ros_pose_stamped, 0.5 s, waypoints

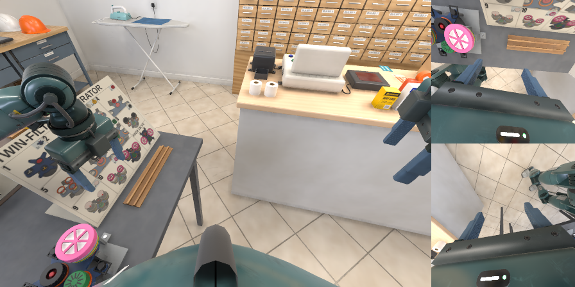R 334 -328 316, 0 1 -100, -91 41 1, 88. L 378 258 217, 0 0 -100, 93 -37 0, 86. Base. Head 0 45. Camera 111 0 568, 71 0 -70, 0 -100 0
right_pose: {position: {x: 0.3344, y: -0.3281, z: 0.3159}, orientation: {x: -0.543, y: 0.840, z: 0.004, w: 0.001}}
right_gripper: {position: 0.0877}
left_pose: {position: {x: 0.3780, y: 0.2576, z: 0.2171}, orientation: {x: -0.827, y: -0.562, z: -0.001, w: 0.002}}
left_gripper: {position: 0.0858}
base: {forward: 0.0000, left: 0.0000, turn_left: 0.000}
head: {pan: 0.000, tilt: 0.780}

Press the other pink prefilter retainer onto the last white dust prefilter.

finished: true
